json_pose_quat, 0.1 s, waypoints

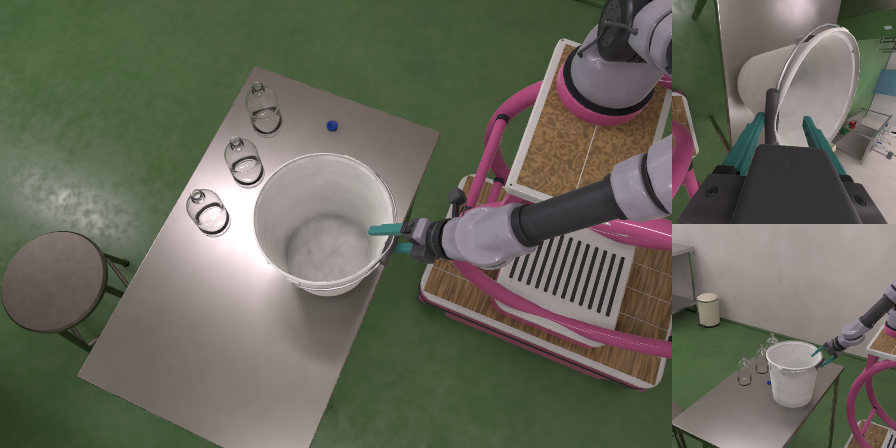R 505 372 974, 65 0 -76, 76 0 65, 56. Camera 436 705 1971, 16 -30 -94, -92 -40 -3
{"arm": {"position": [0.505, 0.372, 0.974], "rotation": [0.243, 0.664, 0.664, 0.244], "gripper": 0.056}}

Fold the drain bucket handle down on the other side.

{"arm": {"position": [0.505, 0.373, 0.954], "rotation": [0.239, 0.665, 0.665, 0.242]}}
